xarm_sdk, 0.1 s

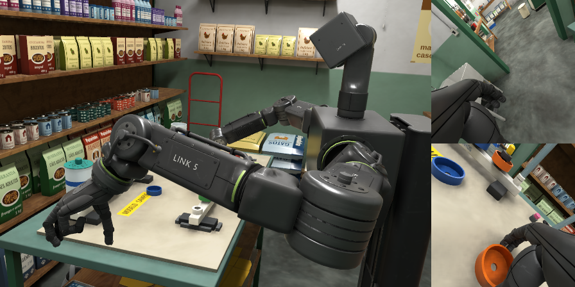R 534 -505 29, 0 0 -100, 99 -16 0, 64, tips 12 1 104, 20 79 106, 5 78 105, -8 33 56, -18 33 50. L 529 408 265, 0 0 -100, -98 -21 0, 69, tips 13 2 105, 20 -80 105, 5 -80 105, -8 -33 55, -18 -33 50. Base. Camera 243 923 598, 14 -95 -28, -99 -16 5
right.set_servo_cartesian([533.7, -504.5, 28.8, -179.8, -0.1, 80.6])
right.set_gripper_position(680)
right.move_thumb(12.5, 1.3, 104.4)
right.move_index(19.6, 78.6, 105.6)
right.move_middle(5.3, 78.2, 105.1)
right.move_ring(-8.4, 33.4, 55.7)
right.move_little(-17.8, 32.6, 49.9)
left.set_servo_cartesian([528.9, 408.3, 264.9, -179.9, -0.2, -78.1])
left.set_gripper_position(730)
left.move_thumb(13.1, 1.8, 104.5)
left.move_index(20.1, -80.1, 105.2)
left.move_middle(5.1, -79.8, 105.3)
left.move_ring(-8.0, -33.4, 55.5)
left.move_little(-17.7, -32.6, 49.9)
base.move(0.0, 0.0, 0.0)

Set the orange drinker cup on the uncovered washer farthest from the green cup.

right.set_servo_cartesian([534.8, -504.9, 29.0, -180.1, 0.3, 80.1])
right.set_gripper_position(597)
right.move_thumb(12.5, 6.3, 104.4)
right.move_index(19.6, 74.6, 105.6)
right.move_middle(5.3, 73.2, 105.1)
right.move_ring(-8.4, 33.4, 55.8)
right.move_little(-17.5, 32.6, 50.5)
left.set_servo_cartesian([528.8, 408.2, 265.0, -179.9, -0.2, -78.1])
left.set_gripper_position(728)
left.move_thumb(13.1, 1.1, 104.5)
left.move_index(20.0, -79.6, 105.1)
left.move_ring(-8.1, -34.1, 54.8)
left.move_little(-17.5, -32.6, 50.0)
base.move(0.0, -0.1, 0.0)
